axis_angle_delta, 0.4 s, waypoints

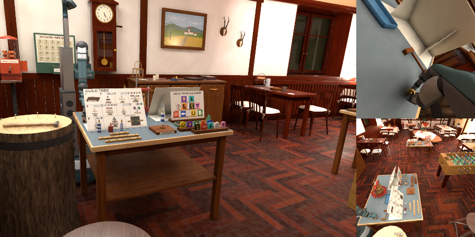R -53 -588 792, -17 -1 -99, 2 -100 0, 3, tips 15 33 125, 16 60 126, 6 43 72. Base. Camera -415 -2667 1311, 49 84 -25, 87 -49 5

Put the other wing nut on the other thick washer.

position: 2.8 -0.2 6.8; rotation: -0.06 -0.02 1.00 2.6; gripper: 0.0; thumb: 0.0 0.6 -0.2; index: 0.1 -0.6 -0.2; middle: 0.0 0.0 -0.5
base: 0.0 0.0 0.0
